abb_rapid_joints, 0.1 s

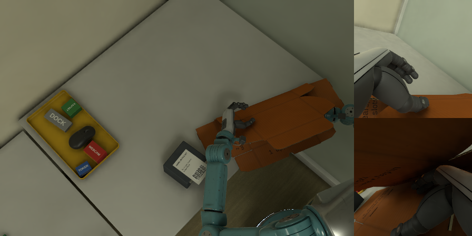R joints 18 24 -25 89 103 -39 -2, 478 -50 781, -14 96 -24, 99 15 1, 85, tips 15 -3 125, 21 96 126, 4 97 125. L joints 24 35 -26 103 73 -30 35, 539 107 850, 8 -91 -41, -100 -5 -7, 41, tips 16 -19 125, 21 -74 126, 4 -75 125. Torso joints 237. Base. Camera 74 564 2180, 38 -14 -92, -38 -93 -1
T_ROB_R: MoveAbsJ [17.6,23.5,-25.0,88.9,102.9,-38.6,-2.4], vmax, fine, tool0;
T_ROB_R: g_MoveTo 84.7;
T_ROB_R: Set_thumb [14.8,-3.1,124.7];
T_ROB_R: Set_index [21.2,96.5,125.7];
T_ROB_R: Set_middle [3.9,96.6,125.4];
T_ROB_L: MoveAbsJ [24.0,35.2,-26.2,102.7,73.1,-30.0,34.7], vmax, fine, tool0;
T_ROB_L: g_MoveTo 40.6;
T_ROB_L: Set_thumb [15.5,-18.8,124.7];
T_ROB_L: Set_index [21.0,-74.2,125.7];
T_ROB_L: Set_middle [4.3,-74.6,125.2];
Set_torso [236.8];
Set_base [0.0,0.0,0.0];

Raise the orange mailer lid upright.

T_ROB_R: MoveAbsJ [18.2,23.5,-25.9,87.1,102.1,-38.7,-0.6], vmax, fine, tool0;
T_ROB_R: g_MoveTo 91.0;
T_ROB_R: Set_index [21.2,96.7,125.7];
T_ROB_R: Set_middle [-11.0,109.5,122.4];
T_ROB_L: MoveAbsJ [31.8,33.3,-26.0,93.5,85.1,-33.8,27.5], vmax, fine, tool0;
T_ROB_L: g_MoveTo 44.4;
T_ROB_L: Set_thumb [12.3,-14.8,125.2];
T_ROB_L: Set_index [21.0,-74.5,125.7];
T_ROB_L: Set_middle [4.3,-74.1,125.6];
Set_torso [235.9];
Set_base [0.1,0.0,0.0];
